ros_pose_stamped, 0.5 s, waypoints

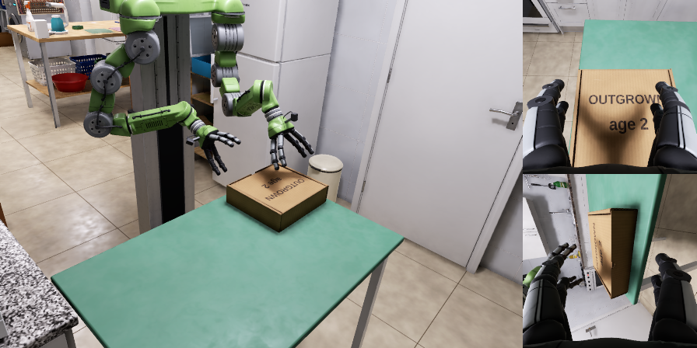R 382 -68 114, 91 7 -41, -41 -3 -91, 126, tips 19 -74 147, 18 74 147, -18 74 147, -18 -74 147. L 609 30 167, 66 0 -75, -1 -100 0, 126, tips 19 74 147, 18 -74 147, -18 -74 147, -18 74 146. Base. Camera 1304 -947 747, -57 67 -48, 73 68 7
right_pose: {position: {x: 0.3823, y: -0.0679, z: 0.1140}, orientation: {x: -0.615, y: 0.570, z: -0.368, w: 0.401}}
right_gripper: {position: 0.1261}
right_thumb: {thumb_x: 0.0185, thumb_y: -0.0744, thumb_z: 0.1468}
right_index: {index_x: 0.0184, index_y: 0.0742, index_z: 0.1470}
right_middle: {middle_x: -0.0184, middle_y: 0.0741, middle_z: 0.1469}
right_ring: {ring_x: -0.0184, ring_y: -0.0738, ring_z: 0.1468}
left_pose: {position: {x: 0.6093, y: 0.0299, z: 0.1671}, orientation: {x: 0.937, y: -0.004, z: 0.350, w: 0.000}}
left_gripper: {position: 0.1261}
left_thumb: {thumb_x: 0.0187, thumb_y: 0.0739, thumb_z: 0.1468}
left_index: {index_x: 0.0184, index_y: -0.0740, index_z: 0.1468}
left_middle: {middle_x: -0.0184, middle_y: -0.0741, middle_z: 0.1466}
left_ring: {ring_x: -0.0184, ring_y: 0.0743, ring_z: 0.1465}
base: {forward: 0.0000, left: 0.0000, turn_left: 0.000}

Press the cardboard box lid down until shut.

right_pose: {position: {x: 0.3627, y: -0.0758, z: 0.1219}, orientation: {x: -0.634, y: 0.549, z: -0.355, w: 0.414}}
right_thumb: {thumb_x: 0.0185, thumb_y: -0.0743, thumb_z: 0.1469}
right_index: {index_x: 0.0184, index_y: 0.0741, index_z: 0.1471}
right_middle: {middle_x: -0.0184, middle_y: 0.0740, middle_z: 0.1470}
right_ring: {ring_x: -0.0184, ring_y: -0.0737, ring_z: 0.1468}
left_pose: {position: {x: 0.5800, y: 0.0992, z: 0.1934}, orientation: {x: 0.920, y: -0.002, z: 0.392, w: 0.001}}
left_index: {index_x: 0.0184, index_y: -0.0735, index_z: 0.1470}
left_middle: {middle_x: -0.0184, middle_y: -0.0740, middle_z: 0.1466}
left_ring: {ring_x: -0.0184, ring_y: 0.0749, ring_z: 0.1466}
base: {forward: 0.0001, left: 0.0000, turn_left: 0.000}
